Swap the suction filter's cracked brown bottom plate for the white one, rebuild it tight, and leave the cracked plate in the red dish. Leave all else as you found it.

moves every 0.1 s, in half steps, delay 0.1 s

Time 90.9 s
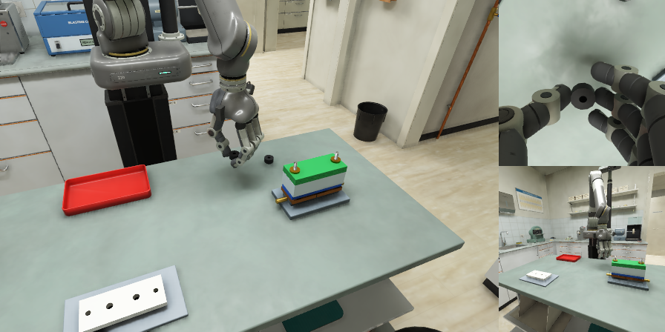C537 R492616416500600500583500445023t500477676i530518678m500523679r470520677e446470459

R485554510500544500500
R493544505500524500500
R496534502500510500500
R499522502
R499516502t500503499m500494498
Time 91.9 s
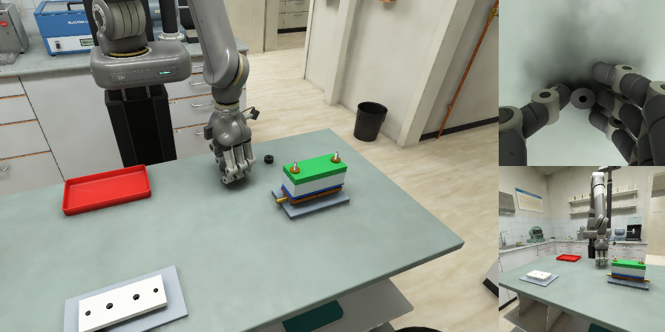C537 R489630418500600500563500422026t500475676i530519678m500525679r470521677e454476455

Rt500492499i500511500m500508499r500508500
Rt500493500m500507499r500507501
Rm500504499
Rm500499500r500503501
Rt500499500m500498500
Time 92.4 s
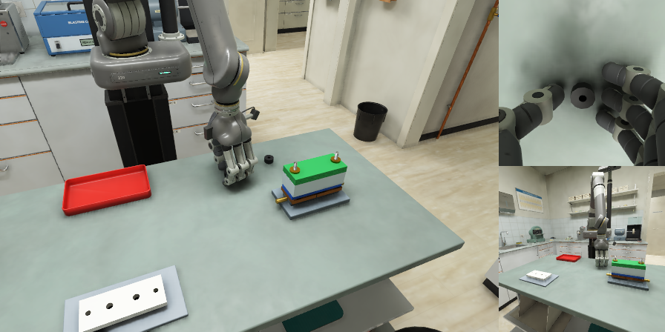C537 R489630418500600500563500422041t500468676i530530678m500532678r470529678e454476455

hold
R500498500
hold
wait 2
R500488500500502500500
R501472498
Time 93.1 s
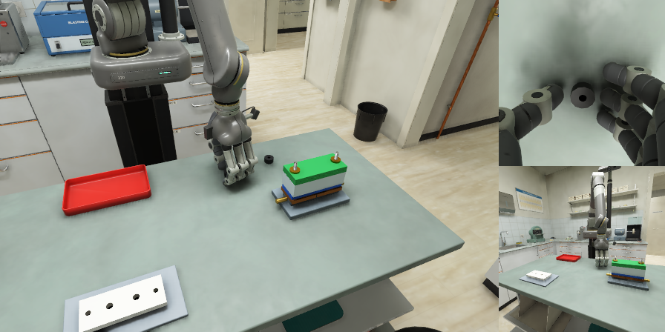C537 R489630418500600500563500422040t500467676i530530678m500531678r470530678e454476455

R506448497500506500500
R515430495500508500500t500496500i500504500m500504500r500505500
R529416489500508500500t500488500i500512500m500512500r500513500
R542412483500510500500t500484500i500516500m500516500r500516500
R550412478500512500500r500513500
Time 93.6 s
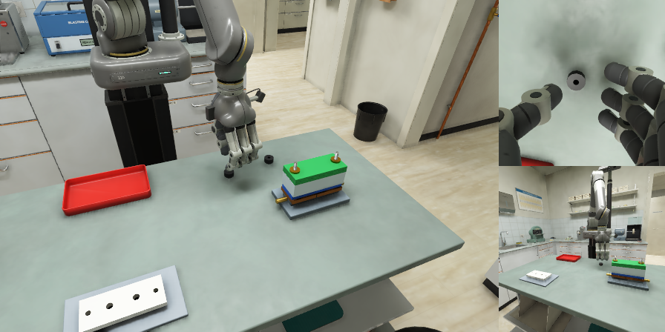C537 R492615417500600500558500419046t500464676i530534678m500534678r470534678e448469462

R555418477502510501500
R559432474502510501500
R563450472500510500500
R574474469500510500500
R586492464500510500500
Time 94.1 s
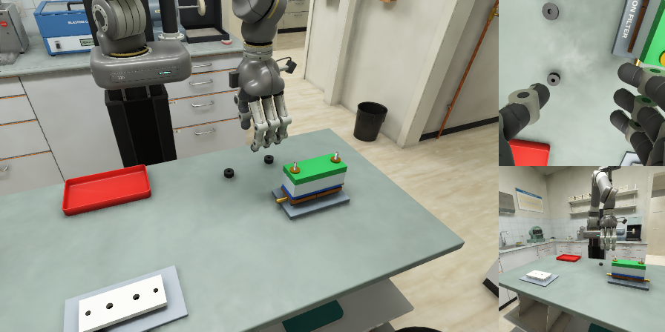C537 R508594410500600500550500413072t500452676i530546678m500547678r470547678e449468466

R592500461500510500500
R592500461500510500500
R580500466498508499500
R567500472498506499500
R549500480498506499500
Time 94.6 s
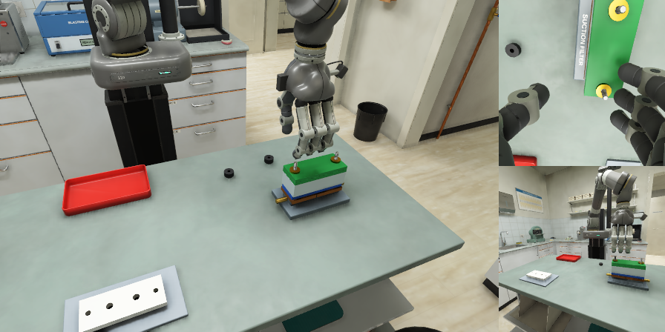C537 R532593400499600500541501409072t500451676i530547678m500547678r470547678e464482458

R534500485
R521500491499502497500
R513500494
R506500497
hold
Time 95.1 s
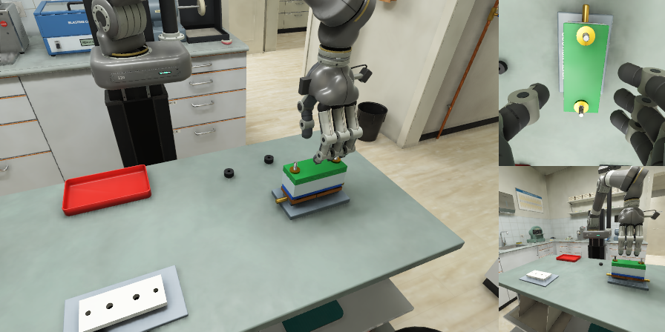C537 R541593396500600500538500408072t500451676i530547678m500547678r470547678e470489455

hold
hold
R498512499
R498526499
R500548500
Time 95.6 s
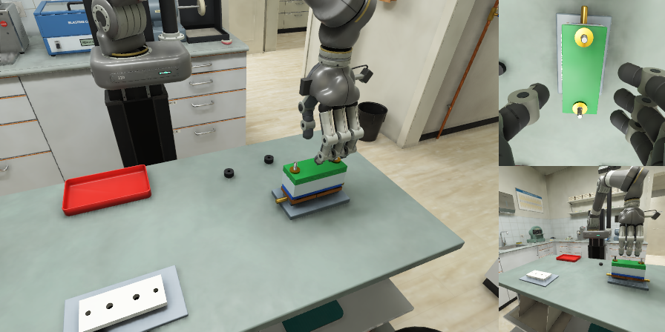C537 R541594396500600500538500408072t500451676i530547678m500547678r470547678e470489455

R500564500
R500570500
R501562498
R498546499
R498532499t500504500i500496500m500496500r500496500
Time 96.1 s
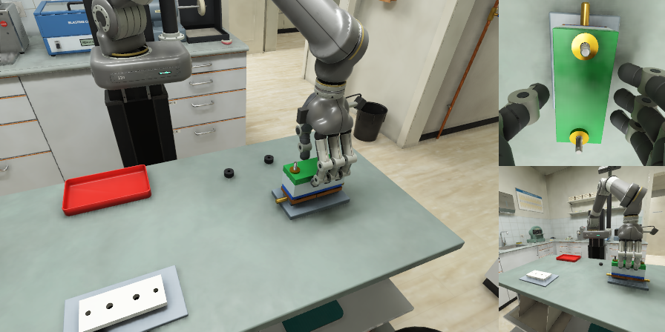C537 R541610396500600500538500408072t500451676i530547678m500547678r470547678e474496452

R500520500t500511500i500489500m500489500r500489500
R500514500t500509499i500496500m500496500r500496500
Rt500502500i500498500m500498500r500498500
Rt500503500i500499500m500499500r500498500
Rt500515497i500492499m500491499r500491499
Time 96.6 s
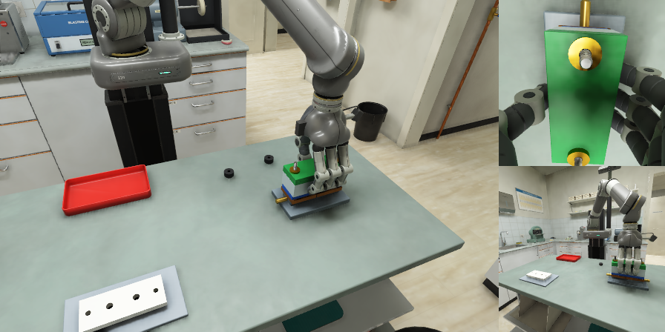C537 R541616396500600500538500408059t500459676i530541678m500541678r470541678e475498451

Rt500527492i500485497m500485497r500484497
Rt500532489i500483496m500483496r500483496
Rt500525492i500487497m500487497r500487496
Rt500521494i500488498m500488498r500488497
R498486499t500515497i500491499m500491499r500491499
R498474499t500514497i500492499m500492499
